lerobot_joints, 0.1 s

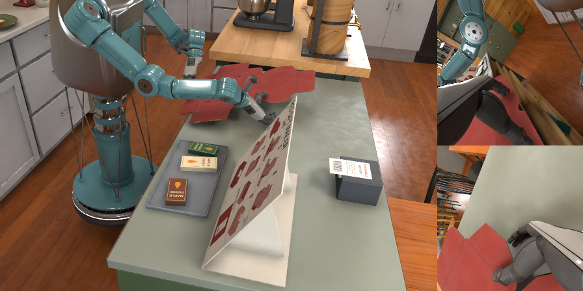R joints 55 2 5 53 38 -63 81, 728 -138 57, 39 91 -15, 48 -33 -81, 66, tips 15 6 125, 21 87 126, 4 88 125. L joints 38 22 -49 116 51 -76 -33, 398 2 2, 18 -4 -98, 2 100 -3, 96, tips 15 13 123, 21 -106 124, 4 -107 125. Torso joints 261. Base. Camera 795 -1454 739, -15 82 -56, 98 21 4
{"right_j1.pos": 54.8, "right_j2.pos": 1.7, "right_j3.pos": 5.4, "right_j4.pos": 53.5, "right_j5.pos": 37.6, "right_j6.pos": -63.5, "right_j7.pos": 81.5, "right_grip.pos": 69, "right_thumb_x.pos": 15.3, "right_thumb_y.pos": 6.4, "right_thumb_z.pos": 124.7, "right_index_x.pos": 21.2, "right_index_y.pos": 86.6, "right_index_z.pos": 125.5, "right_middle_x.pos": 4.1, "right_middle_y.pos": 87.9, "right_middle_z.pos": 125.5, "left_j1.pos": 38.3, "left_j2.pos": 21.7, "left_j3.pos": -48.7, "left_j4.pos": 115.6, "left_j5.pos": 50.9, "left_j6.pos": -76.3, "left_j7.pos": -32.9, "left_grip.pos": 100, "left_thumb_x.pos": 15.1, "left_thumb_y.pos": 12.5, "left_thumb_z.pos": 122.9, "left_index_x.pos": 21.2, "left_index_y.pos": -106.0, "left_index_z.pos": 124.1, "left_middle_x.pos": 4.2, "left_middle_y.pos": -106.5, "left_middle_z.pos": 124.8, "t1.pos": 261.4, "forward.pos": 0.0, "left.pos": 0.0, "turn_left.pos": 0.0}

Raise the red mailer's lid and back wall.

{"right_j1.pos": 54.8, "right_j2.pos": 1.0, "right_j3.pos": 5.2, "right_j4.pos": 53.1, "right_j5.pos": 37.5, "right_j6.pos": -63.1, "right_j7.pos": 81.7, "right_grip.pos": 69, "right_thumb_x.pos": 15.4, "right_thumb_y.pos": 5.8, "right_thumb_z.pos": 124.5, "right_index_x.pos": 21.1, "right_index_y.pos": 86.8, "right_index_z.pos": 125.5, "right_middle_x.pos": 3.2, "right_middle_y.pos": 88.3, "right_middle_z.pos": 125.4, "left_j1.pos": 39.3, "left_j2.pos": 21.3, "left_j3.pos": -48.8, "left_j4.pos": 115.7, "left_j5.pos": 50.9, "left_j6.pos": -77.9, "left_j7.pos": -31.9, "left_grip.pos": 100, "left_thumb_x.pos": 15.1, "left_thumb_y.pos": 12.0, "left_thumb_z.pos": 123.1, "left_index_x.pos": 21.2, "left_index_y.pos": -105.7, "left_index_z.pos": 124.2, "left_middle_x.pos": 4.3, "left_middle_y.pos": -106.3, "left_middle_z.pos": 125.7, "t1.pos": 261.2, "forward.pos": -0.2, "left.pos": 0.2, "turn_left.pos": 0.0}
